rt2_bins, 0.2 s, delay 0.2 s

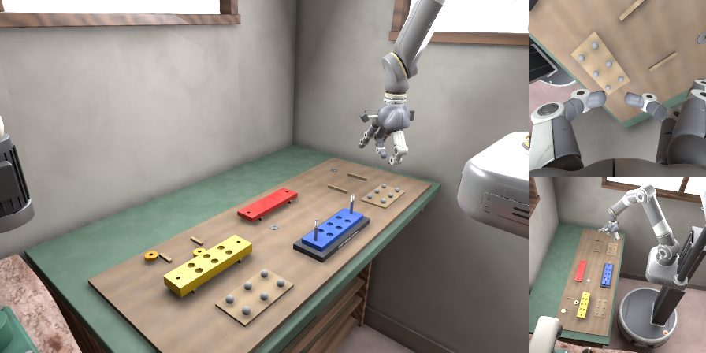R 500 -273 119, -1 0 -100, 83 -56 -1, 28, tips 0 -30 157, 30 122 159, 0 21 160, -30 124 157. Base. Camera -1 708 516, 67 -62 -40, -68 -73 0

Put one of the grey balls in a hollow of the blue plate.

0 129 126 111 128 128 124 236 128 131 126 128 127 129 128 124 126 128 126 129 128 128 128
